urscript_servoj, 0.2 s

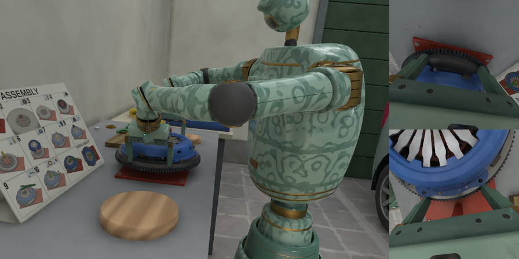R joints 76 69 -79 124 106 -76 3, 422 -231 74, 11 36 -93, 95 -31 0, 110. L joints 92 22 -93 87 121 -83 -22, 502 15 75, -10 -32 -94, 95 -30 0, 109. Torso joints 285. Base. Camera 589 902 386, -23 -95 -23, -97 22 9
servoj([1.3305, 1.2042, -1.3816, 2.1667, 1.8426, -1.3326, 0.0449]) # right
rq_move(0) # right
servoj([1.6030, 0.3812, -1.6162, 1.5163, 2.1085, -1.4441, -0.3756]) # left
rq_move(1) # left
set_torso([0.285])
set_base([0.000, 0.000, 0.0000])

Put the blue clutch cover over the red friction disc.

servoj([1.3133, 1.2127, -1.3726, 2.1738, 1.8337, -1.2869, 0.0118]) # right
rq_move(1) # right
servoj([1.5867, 0.3940, -1.5970, 1.5382, 2.0991, -1.4080, -0.3906]) # left
rq_move(0) # left
